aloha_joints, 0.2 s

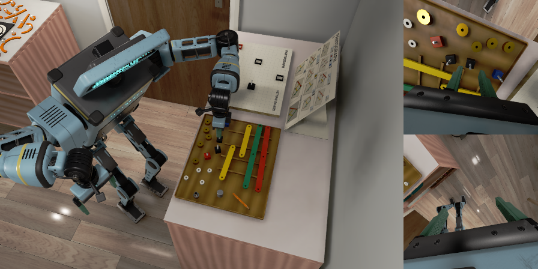R joints 19 125 30 118 126 -86 40, 394 -338 236, 0 0 -100, 0 -100 0, 110. L joints 130 47 -95 112 -84 89 -87, 476 212 79, -1 0 -100, -48 88 1, 37. Torso joints 345. Base. Camera 994 -494 1239, -39 45 -80, 78 62 -4
[2.260, 0.828, -1.653, 1.960, -1.463, 1.560, -1.518, 0.34, 0.334, 2.176, 0.525, 2.065, 2.207, -1.500, 0.699, 1.00, 0.345, 0.000, 0.000, 0.000]

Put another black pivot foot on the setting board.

[2.248, 0.824, -1.656, 1.961, -1.475, 1.549, -1.513, 0.34, 0.334, 2.175, 0.524, 2.065, 2.207, -1.500, 0.698, 1.00, 0.345, 0.000, 0.000, 0.000]
